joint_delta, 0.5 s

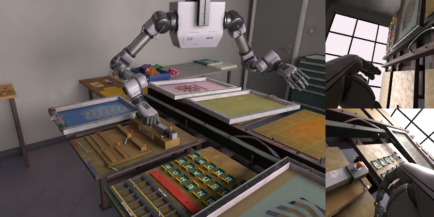R joints -22 44 117 59 -55 -31, 359 -358 113, 0 0 -100, 72 69 0, 0, tips 16 36 108, 22 55 110, 5 44 67, -12 42 59, -27 38 54. L joints -24 35 132 -11 -51 4, 427 413 282, 42 53 -74, -90 36 -26, 96, tips 15 12 123, 26 -105 124, 5 -106 125, -16 -106 122, -40 -102 103. Torso joints 707. Base. Camera 1498 -580 668, -90 23 -36, 24 97 0

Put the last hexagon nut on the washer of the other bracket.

R499503499502502500501t500502499i500497499m500500501r500500501l500500500 L501496501500499496500 B489471500
